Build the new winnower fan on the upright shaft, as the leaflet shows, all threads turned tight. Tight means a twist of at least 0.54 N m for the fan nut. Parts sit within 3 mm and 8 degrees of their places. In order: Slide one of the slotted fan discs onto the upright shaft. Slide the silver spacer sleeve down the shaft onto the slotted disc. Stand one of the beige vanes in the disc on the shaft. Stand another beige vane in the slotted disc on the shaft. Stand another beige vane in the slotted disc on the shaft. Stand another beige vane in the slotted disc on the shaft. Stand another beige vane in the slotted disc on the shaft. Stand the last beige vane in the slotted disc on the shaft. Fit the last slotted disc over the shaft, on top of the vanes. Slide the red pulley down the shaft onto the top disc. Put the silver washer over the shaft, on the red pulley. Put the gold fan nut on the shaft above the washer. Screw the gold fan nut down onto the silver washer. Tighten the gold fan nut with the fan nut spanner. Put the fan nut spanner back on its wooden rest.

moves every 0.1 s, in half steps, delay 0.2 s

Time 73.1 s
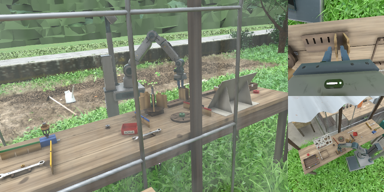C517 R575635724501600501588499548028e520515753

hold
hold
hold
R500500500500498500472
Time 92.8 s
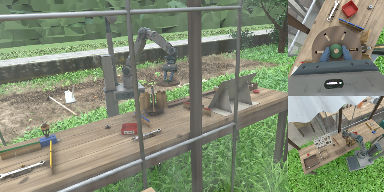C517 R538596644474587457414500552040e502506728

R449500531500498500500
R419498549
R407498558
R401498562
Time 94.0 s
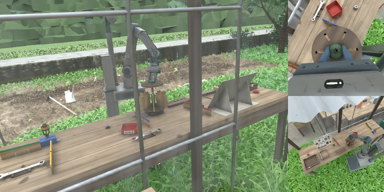C517 R507600662475586456414501551040e478495740

R500508500
R500518500
R500524500
R500522500
R500520500
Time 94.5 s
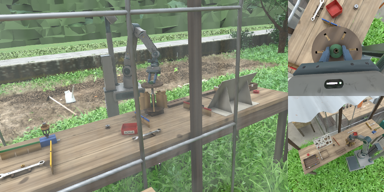C517 R507602662475587457414501551040e479495740

R500520500
R500522502
R500522502
R500522500
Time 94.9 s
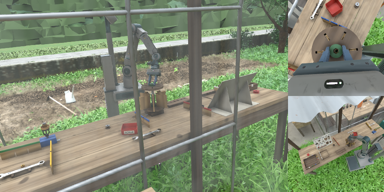C517 R507607662475586457414501551040e483497738

R500522500
R500522500
R500522502
R500522502
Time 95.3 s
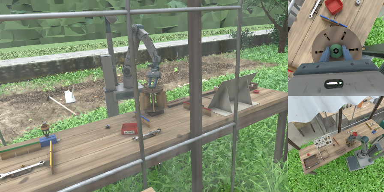C517 R507612662475586457414501551040e486498737

R500522502
R500520500
R500520500
R500512500
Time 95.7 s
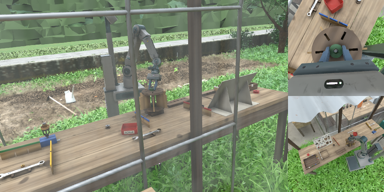C517 R507616662475586456414501551040e490499735

hold
hold
R500502500500500500540
hold
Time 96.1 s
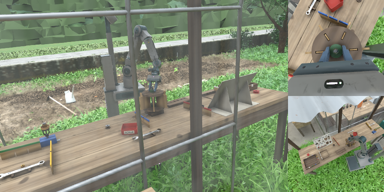C517 R507619662475586456414501551040e493501734

hold
hold
R500496502
R504482508
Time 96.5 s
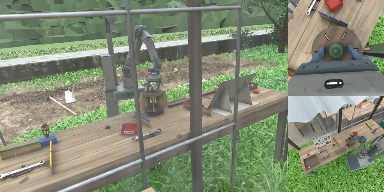C517 R507620662475586456414501551080e493501734

R510464518
R514454524
R516452524
R510468514
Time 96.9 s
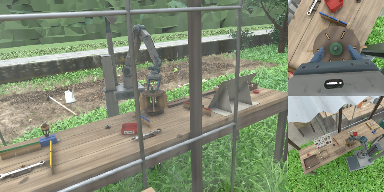C517 R509615664475586456414501551080e490499736

hold
R500500500
hold
hold
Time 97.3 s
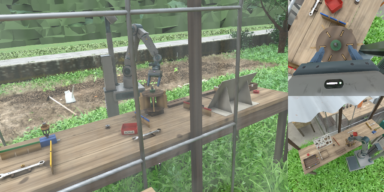C517 R510610667475586456414501551080e484497739

B501500501
B506500502
B514500504
B523500507
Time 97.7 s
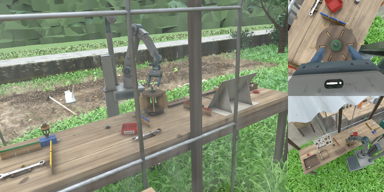C517 R510610667475586456414501551080e485497739

B531500510
B538501513
B546501515
B552501516
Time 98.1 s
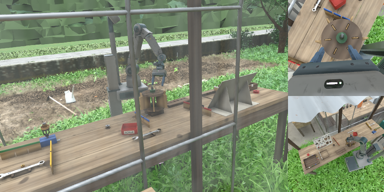C517 R521610671476587456413501549080e492497742

B558501515
B563501518
B568501520
B572501522
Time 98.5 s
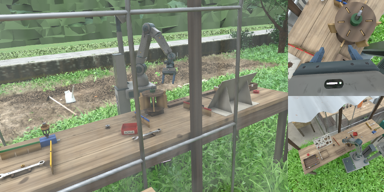C517 R545610680478587455411501545080e512497749

B575502523
B577502524
B578502523
B579502522
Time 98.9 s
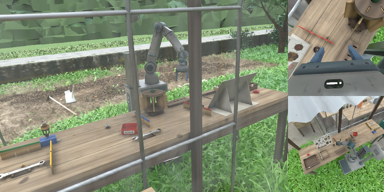C517 R577610695481587454408501539080e539497761

B578502523
B576502522
B573501521
B571501520
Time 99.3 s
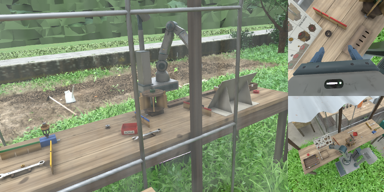C517 R606610711483586453406501534080e568497777

B567501520
B562501519
B555501517
B549501515
